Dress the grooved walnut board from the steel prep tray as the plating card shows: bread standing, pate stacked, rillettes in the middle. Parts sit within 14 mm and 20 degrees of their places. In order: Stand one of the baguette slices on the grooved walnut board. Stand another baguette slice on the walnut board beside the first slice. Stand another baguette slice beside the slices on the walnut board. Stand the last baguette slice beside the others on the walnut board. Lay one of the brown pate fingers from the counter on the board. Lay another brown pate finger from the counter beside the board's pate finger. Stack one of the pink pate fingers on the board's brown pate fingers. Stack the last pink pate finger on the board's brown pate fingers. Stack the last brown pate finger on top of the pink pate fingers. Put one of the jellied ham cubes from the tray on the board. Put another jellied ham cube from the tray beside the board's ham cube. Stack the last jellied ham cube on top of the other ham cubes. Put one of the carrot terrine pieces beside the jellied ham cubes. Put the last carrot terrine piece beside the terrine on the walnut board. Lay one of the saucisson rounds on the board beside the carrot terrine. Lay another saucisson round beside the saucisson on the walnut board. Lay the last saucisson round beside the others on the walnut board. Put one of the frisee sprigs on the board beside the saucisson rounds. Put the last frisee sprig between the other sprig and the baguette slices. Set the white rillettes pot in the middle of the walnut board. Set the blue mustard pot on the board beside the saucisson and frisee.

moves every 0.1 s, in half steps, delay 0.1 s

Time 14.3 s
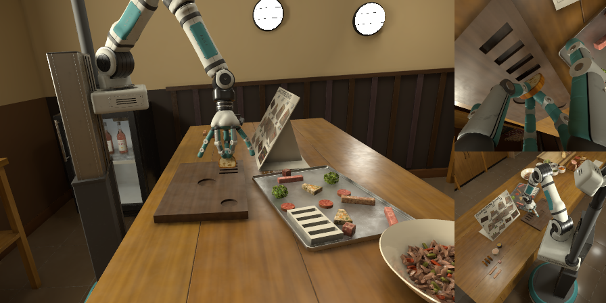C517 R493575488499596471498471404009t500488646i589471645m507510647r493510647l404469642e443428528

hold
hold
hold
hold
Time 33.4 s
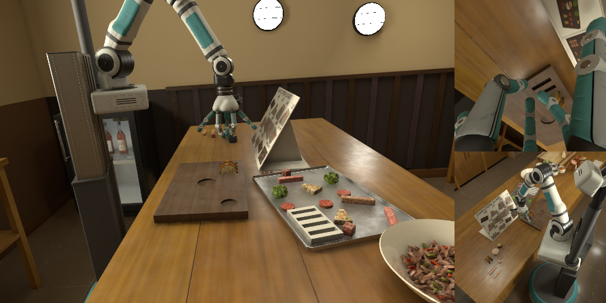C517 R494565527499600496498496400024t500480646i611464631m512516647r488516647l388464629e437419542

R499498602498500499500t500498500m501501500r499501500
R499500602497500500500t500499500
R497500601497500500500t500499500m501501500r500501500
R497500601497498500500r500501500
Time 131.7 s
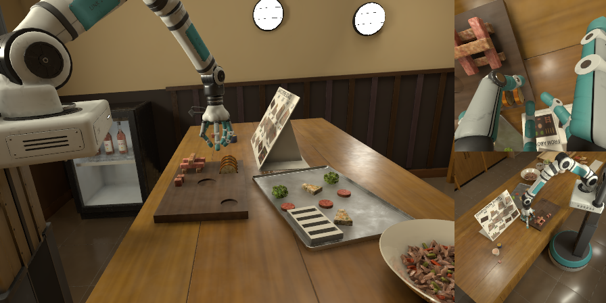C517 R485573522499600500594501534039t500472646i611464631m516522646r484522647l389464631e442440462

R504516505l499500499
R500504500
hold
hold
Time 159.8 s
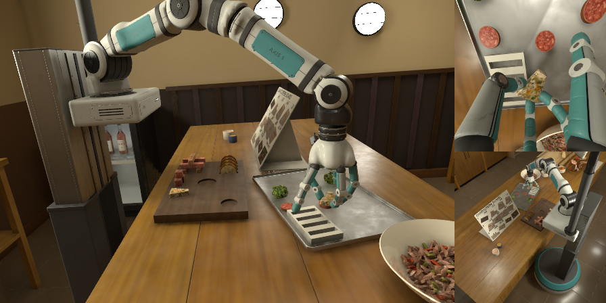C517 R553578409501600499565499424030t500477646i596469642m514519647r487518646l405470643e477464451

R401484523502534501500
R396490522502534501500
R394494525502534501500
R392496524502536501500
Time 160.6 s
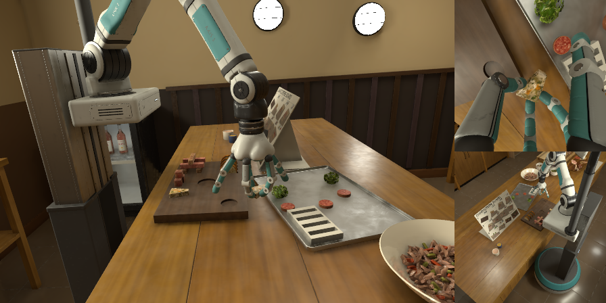C517 R508575419500600500518500402030t500477646i596469642m514519647r487518646l406469643e458432454

R393498523502536501500
R395500524502534501500
R398500523502534501500
R402500521499534502500
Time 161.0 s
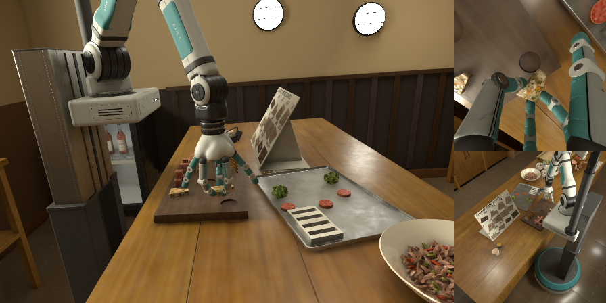C517 R485575424501600500491501400030t500477646i596469642m514519647r487518646l406469643e448424455

R407502520499532502500
R412506521502528501500
R418508518502526501500
R425514516499524502500m495493496r504496498l501500500
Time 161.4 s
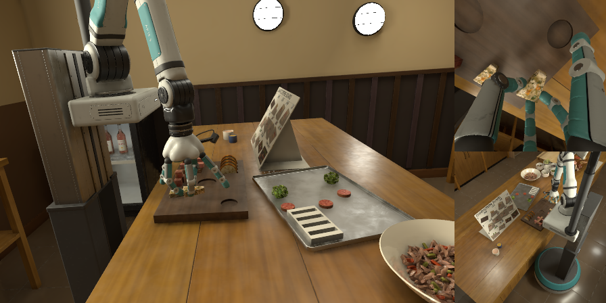C517 R465576429501600501468501405030t500477646i596469642m514519647r487518646l406469643e440419454

R436522514499522502500
R453530511500516500500t500505498m497496498r503497499
R477534505t500501500m499499500r501499500l499500500
R493532503t500499500m500501500r500500499
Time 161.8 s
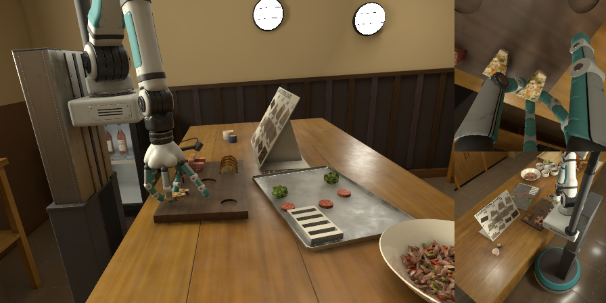C517 R453582431501600500455501411031t500477646i596469642m515519647r486518647l407470644e437420450

R500518500
R500506500t500499499m500501499r499501499
Rm501501500
Rt500496500m503503500r497504500
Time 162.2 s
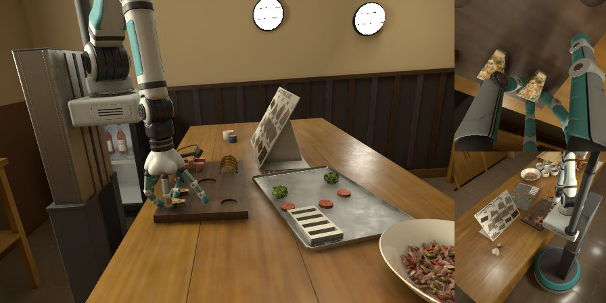C517 R453586431500600500455500411034t500475646i596469642m515521647r486519646l406470644e440423447

Rm502503500r498503500
Ri506498496r498503500l493498495
Ri509497493l487496491
Ri512496491l486495490
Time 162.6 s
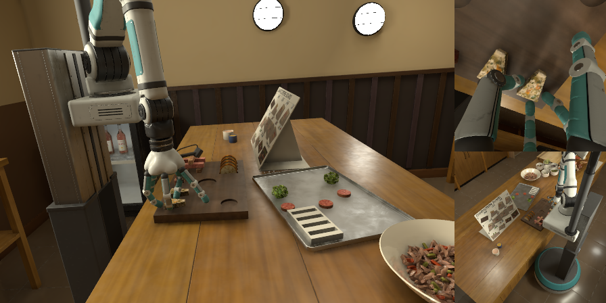C517 R453586431500600500455500411041t500471646i599468640m517523647r483522646l403469642e440423447

R500500500i511497491r500501501l489496491
Rl493498494
Ri504499496l495499496
Ri503499497l497499497
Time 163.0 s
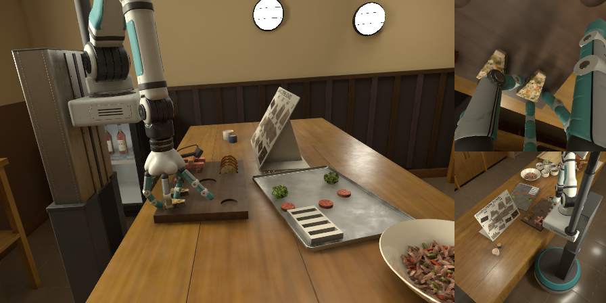C517 R453586431500600500455500411042t500471646i610465632m518524647r483524647l390464631e440423446

hold
Rl499500499
R499486502i504499496l498499498
R502466501
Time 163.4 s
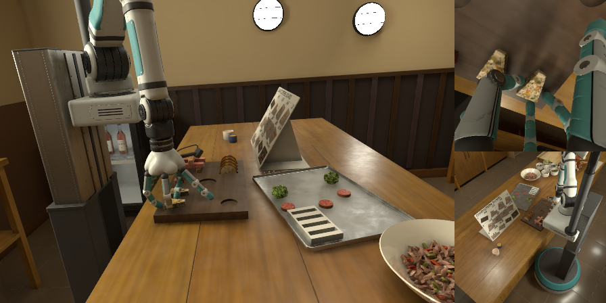C517 R453586431500600500455500411042t500471646i610464632m518524647r483524647l390464632e440423446

R522452503l496499497
R547446506t500499501i504498496m500501500r499501500l497499497
R570454508
R587470508502498501500t500499500i503499497
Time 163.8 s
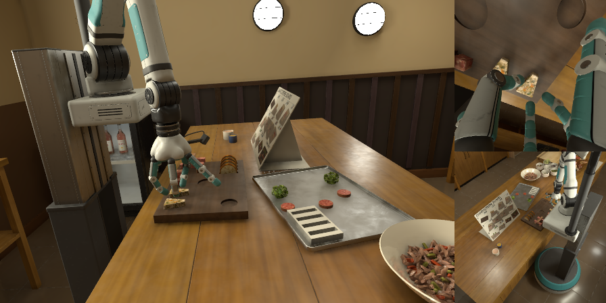C517 R460575432500600500455500411043t500470647i612464630m517524647r483524647l387463629e436417455

R596482509i500500499
R598490511500498500500i499500501
R599494509t500499500m501501500
R597496508501498498500
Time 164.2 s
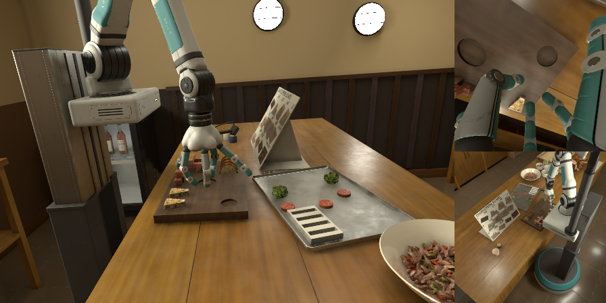C517 R481572434499600500456500410044t500470647i613463629m518525647r482525647l387463629e443418461

R598498511t500499500r499501500
R598500511
R598500511500498497500t500499500
R599498509
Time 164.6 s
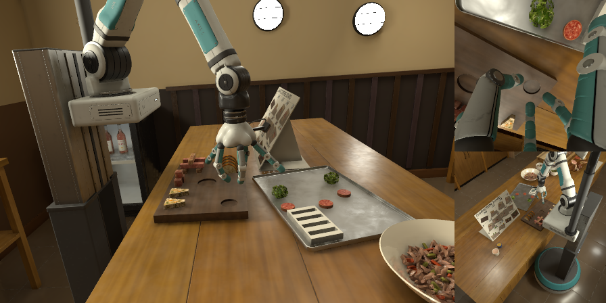C517 R504572436499600500457500410047t500469647i613463629m518525647r481525647l387463629e453423463

R596498509500498500500m501501500
R596498509500498500500
R599498509t500499500r499501500
R599498509501498498500r500501500
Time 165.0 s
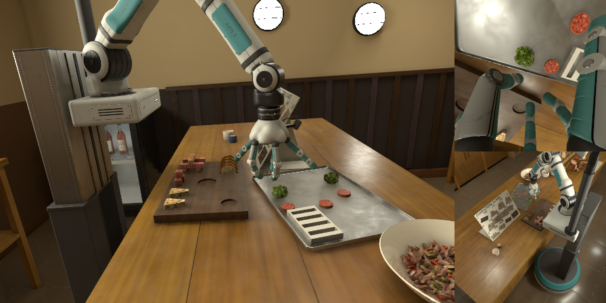C517 R526572438499600500458499409048t500468647i613463629m519526647r481526647l387463629e463431464

R596498509r499501500
R595500508500498497500
R594500510t500499500m501501500
R592500509500498500500
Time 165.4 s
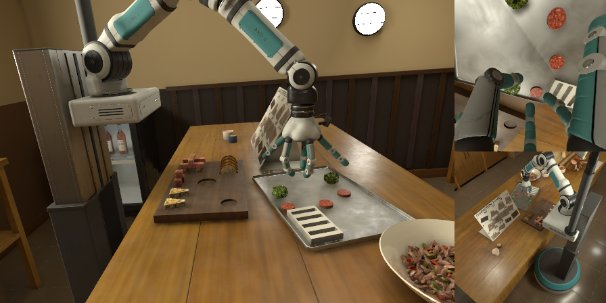C517 R548572440499600500460500409050t500467647i613463629m519526647r480527647l387463629e473442466

R587502508500498500500r500501500
R580506508500498497500
R576510507500498497500
R571514506
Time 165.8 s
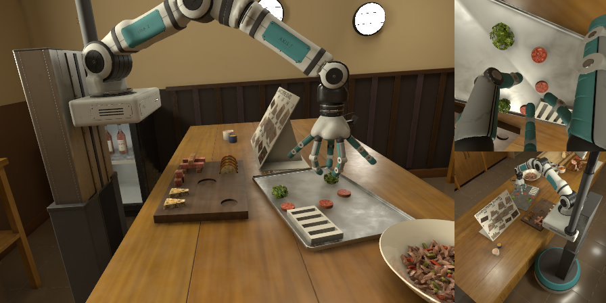C517 R567573442499600500461500408051t500466647i613463629m520527647r480527647l387463629e482457467

R553520505t500499500r499500500
R532522503
R513514502
R503504500
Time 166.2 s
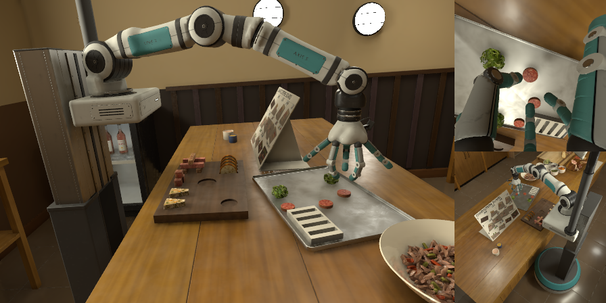C517 R578578443499600500461500408052t500465647i613463629m520527647r480527647l387463629e487474468

hold
hold
hold
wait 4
R496514502500498500500
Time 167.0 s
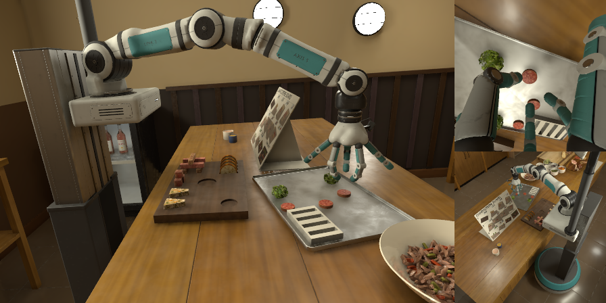C517 R578578443500600500461500408052t500465647i613463629m520527647r480527647l387463629e487475468

R496532502
R496546502
R496550502
R496544502501498498500
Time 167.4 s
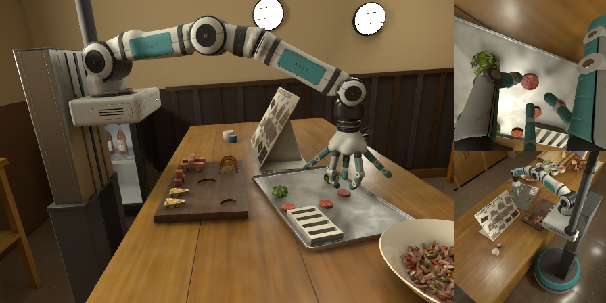C517 R578586443499600500462500408052t500465647i613463629m520527647r480527647l387463629e488480468

R497532500t500502500m498498500r502498500
R497518500t500506500m496495500r504495500
R497506500t500509500m494492500r506492500
Rt500510500m496495500r504495500
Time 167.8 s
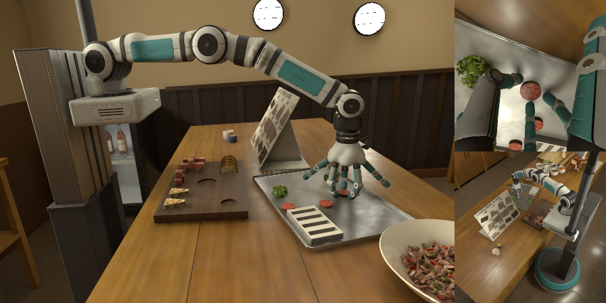C517 R578592444500600500463500407045t500469647i613463629m518525647r482525647l387463629e488486468

Rt500506499m496495499r504495499
Rt500501499m498498499r502498499
Rt500503498m497496498r503496498l502501502
Rt500507497i497501503m496494497r504494497l505502505
Rt500510496i493502506m495492496r505493496l506502505
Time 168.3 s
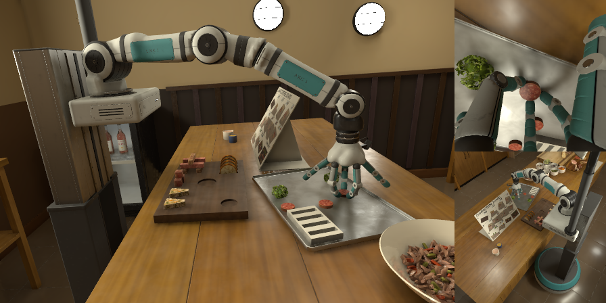C517 R578593444500600500463500407034t500474647i612463629m515521647r485520647l388464629e488486468

R497496500t500509496i493503506l506502505
R497480500i493502505l506502505
R493460500i494502505l506502505
R473444496498494499500i494502504l506502505
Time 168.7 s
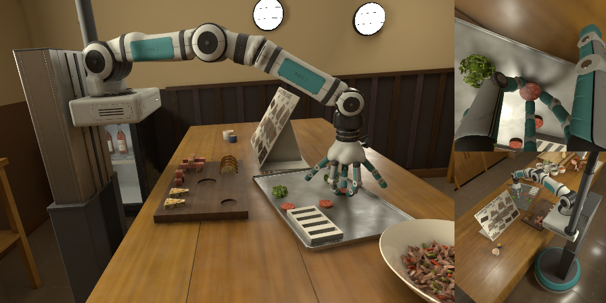C517 R578590444500600500463500407033t500475646i604466636m515520647r486520646l395466636e488484468

R449438493500486500500i494502504r504494497l506502504
R426446490500478500500
R412464486500474500500i494502503
R403478485500474500500i494502503l504501502
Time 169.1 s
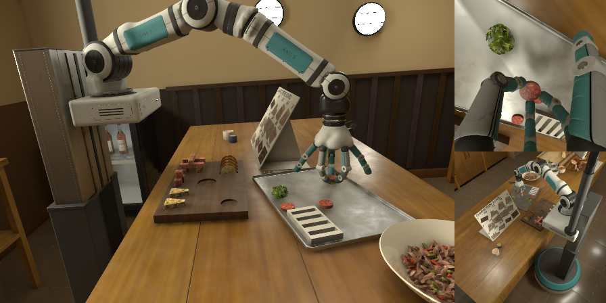C517 R565579442501600500475500403033t500475646i598468641m515520647r486520646l402468641e484463467

R400486486500472503500
R400492486500470503500i495502503l505501503
R400496486499472502500
R400498486499472502500l503501502
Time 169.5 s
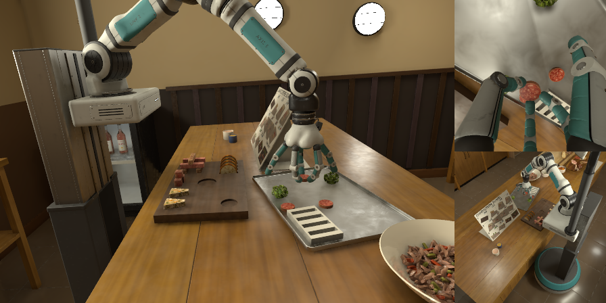C517 R544576439501600500496500400033t500475646i591470644m515520647r486520646l406469643e475445465

R399498487502470501500
R397498486502470501500
R398498484499472502500
R400500486499472502500
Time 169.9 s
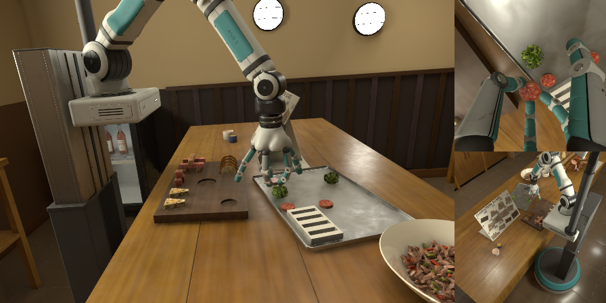C517 R519576435501600500521500402033t500475646i590471645m515520647r486520646l408470644e463432462

R400500486499472502500
R403500485499472502500
R406500487500472500500
R412502489500474500500
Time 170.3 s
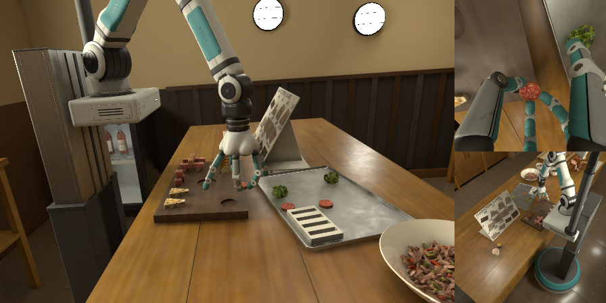C517 R500577432501600500540499408033t500475646i590471645m515520647r486520646l408470645e456427460

R416504487499476502500
R422508489499478502500
R428512491502480501500
R440520492500484500500
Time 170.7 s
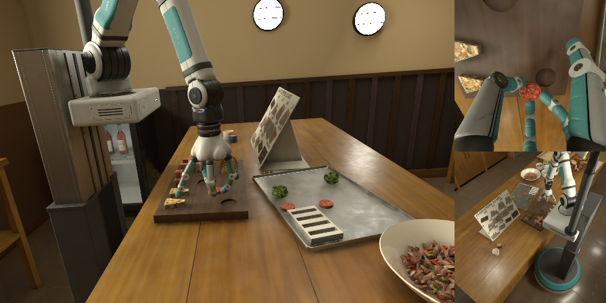C517 R483578430501600500556499417033t500475646i590471645m515520647r486520646l408470645e449423456

R451528493499486502500t500507497m496495497r503496498l499500499
R472534498t500502499m499498499r501499499l499500500
R491532499t500499500m500501500r500501500l500500501
R498520499l501500500
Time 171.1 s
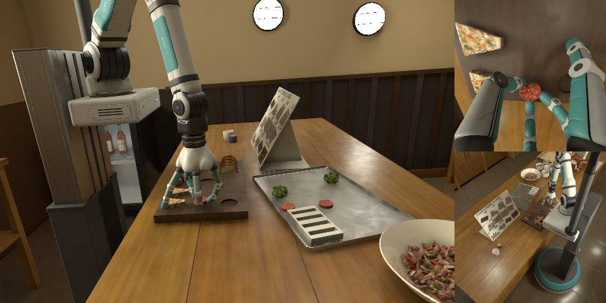C517 R474585428500600500562500422034t500475647i590471645m515520647r485520646l407470644e448426451

R500508500t500499500m501501500r500501500l501500500
Rr499501500l498499499
Rt500497500m502503500r498502500l497499498
Rt500495500m503504500r498503500
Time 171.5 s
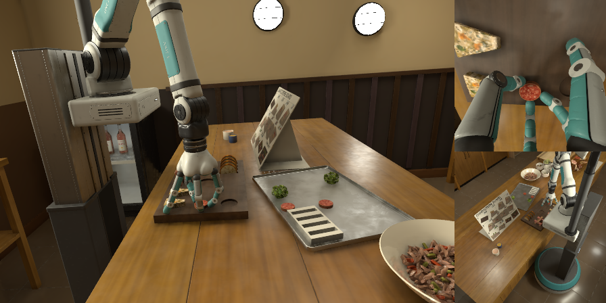C517 R474587428500600500562500422037t500473646i590471645m516521647r484521647l410471646e450428450

Rt500495500m503504500
Rt500496500
Rr499501500l496499498
hold
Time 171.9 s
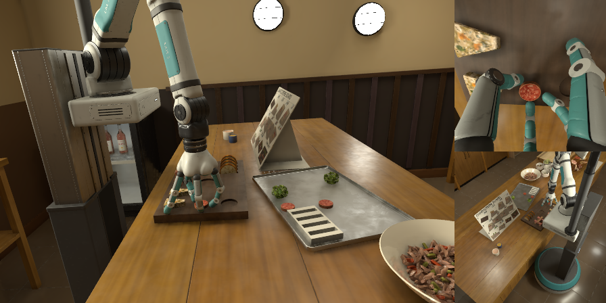C517 R474587428500600500562500422045t500468646i590471645m518525646r483524646l412471647e450428450

R497500500t500501500
Rt500499500i523492484l477493483
Rt500503499i522493485m498498499r501498499l480493485
Rt500506498i512496492m496495498r503495498l487496490
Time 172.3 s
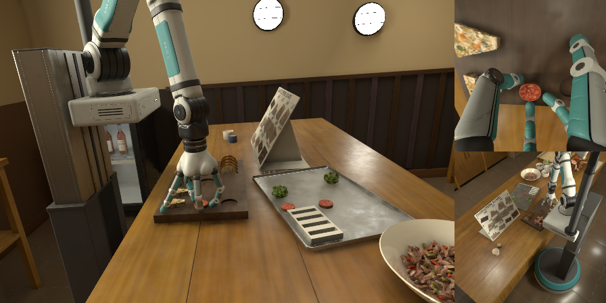C517 R474587428500600500562500422046t500468646i601467639m518525646r483524646l398467639e450428450

Rt500508497i497501502m495494497r504494497l501500500
R499488502t500506498l506502505
R499470502t500496502i506498495m503504502r497505502l495498495
R516452502500492500500t500494503m504505503r496506503l493498494
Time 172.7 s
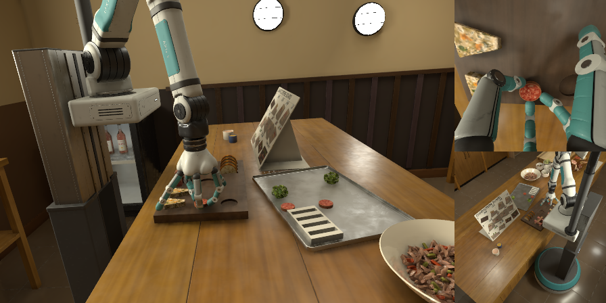C517 R475584428500600500562500422036t500473645i605466636m515521645r485520645l394465635e448426451

R542442503500482500500t500494503m504505503r496506503
R568446501500472500500t500497501m502502501r498503501
R586462500500464500500t500500499
R598476501500460500500t500500499
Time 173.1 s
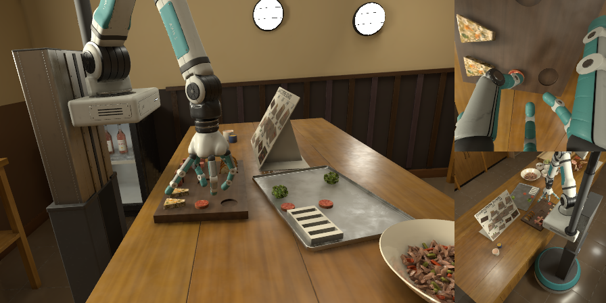C517 R486574429500600499574500433048t500468647i612463630m519526647r481526647l387464629e447422457

R602486501500458500500
R602492501501458498500
R602496501501458498500
R602496501500458500500t500499500m501501499
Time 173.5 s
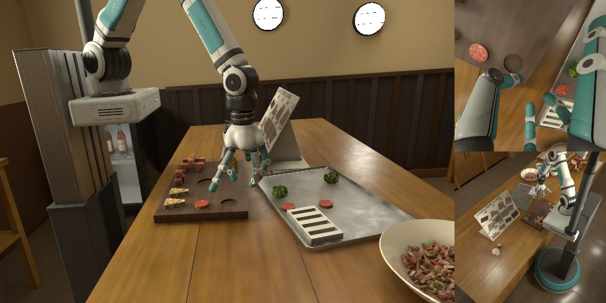C517 R509572429500600500591500460048t500468646i612463630m519526647r481526647l387464629e455426460

R602498501500458500500
R599498502501458498500r499501500
R596500502500460497500t500499500
R595502501500462497500m501501500
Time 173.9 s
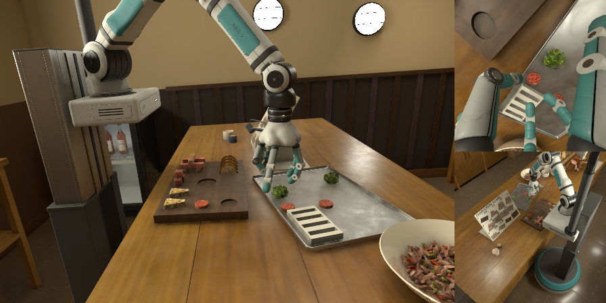C517 R531572429499600500600501491050t500467646i612463630m520526646r481526647l387464629e465435460

R590504500500462500500
R585508501500464500500t500499500r499501499
R578512501500468497500
R562518502500474497500
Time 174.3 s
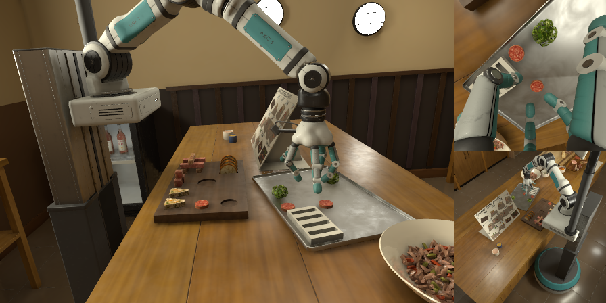C517 R553574429499600500598501522052t500466646i612463630m520527646r480527646l387464629e477452461

R540522502500482497500
R520518499500490497500
R507508500
R500500500500500500500
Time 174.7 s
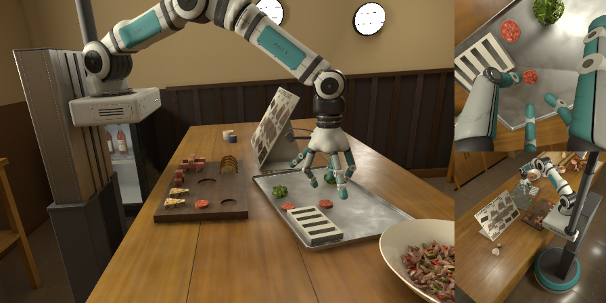C517 R560578429500600500595500531053t500466646i612463630m520527646r479528646l387464629e480458461

hold
hold
R498516499
R498534499501502498500
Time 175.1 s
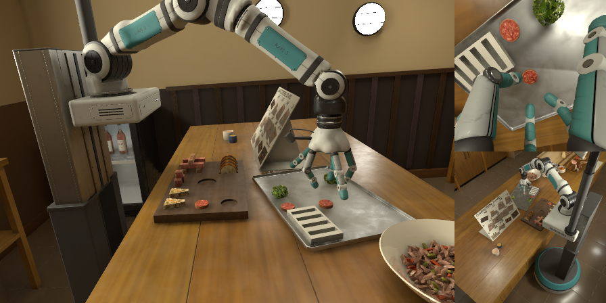C517 R560579429500600500595500531053t500466646i612463630m520527646r479528646l387464629e480460461

R498548499
R497552498
R497544498
R498532499t500501500m499500500r501500500
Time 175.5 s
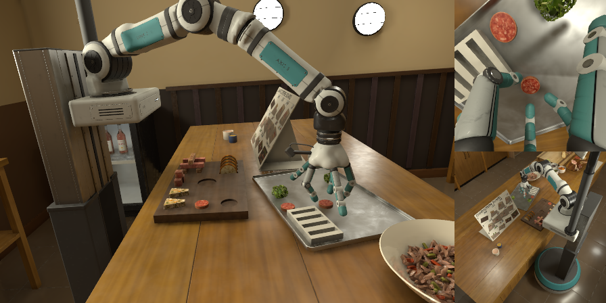C517 R560589429500600500595500530053t500466646i612463630m520527646r479528646l387464629e482466459

R497518500t500505500m497497500r503497500
R497506500t500508500m495494500r505494500
Rt500510500m494492500r506492500
Rt500503500m497496500r503496500
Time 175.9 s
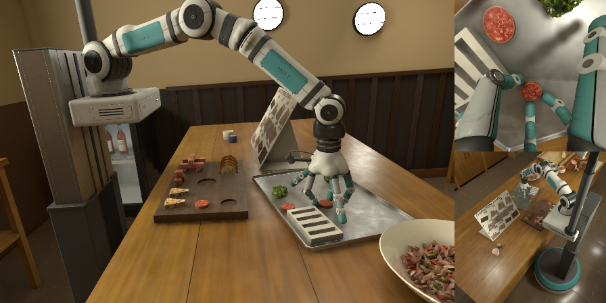C517 R560593429500600500595500530042t500472646i612463630m517524646r483524646l387464629e483469459

Rt500504499i499500500m498497499r502497499l501500501
Rt500506497i497501503m497495498r503496498l504501503
Rt500509496i493502506m496494497r504495497l506502505
Ri493502506l506502505
